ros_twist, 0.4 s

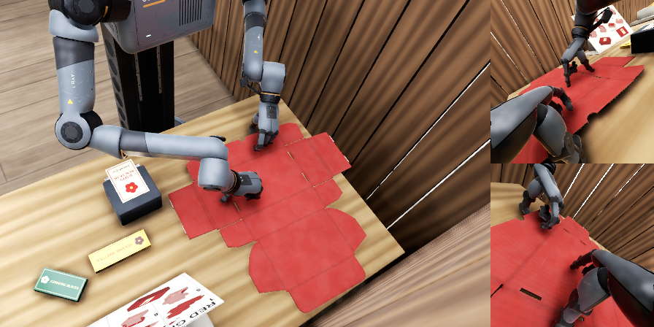R 529 3 14, 3 5 -100, 24 97 6, 72, tips 17 -17 119, 28 99 125, 6 44 75, -13 40 67. L 393 139 9, 5 -30 -95, -92 36 -16, 29, tips 17 -15 108, 27 -77 109, 6 -44 75, -13 -40 67. Base. Camera 891 -428 1055, -36 40 -84, 56 81 14

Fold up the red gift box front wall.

right_twist: {linear: {x: 0.000, y: 0.000, z: 0.000}, angular: {x: 0.00, y: 0.00, z: 0.00}}
right_gripper: {position: 0.057}
right_thumb: {thumb_x: 0.000, thumb_y: 0.000, thumb_z: 0.000}
right_index: {index_x: 0.000, index_y: 0.000, index_z: 0.000}
right_middle: {middle_x: 0.000, middle_y: 0.000, middle_z: 0.000}
right_ring: {ring_x: 0.000, ring_y: 0.000, ring_z: 0.000}
left_twist: {linear: {x: 0.051, y: -0.003, z: 0.069}, angular: {x: 0.08, y: -0.03, z: 0.08}}
left_gripper: {position: 0.029}
left_thumb: {thumb_x: 0.000, thumb_y: 0.000, thumb_z: 0.000}
left_index: {index_x: 0.000, index_y: 0.000, index_z: 0.000}
left_middle: {middle_x: 0.000, middle_y: 0.000, middle_z: 0.000}
left_ring: {ring_x: 0.000, ring_y: 0.000, ring_z: 0.000}
cmd_vel: {linear: {x: 0.000, y: 0.000}, angular: {z: 0.002}}
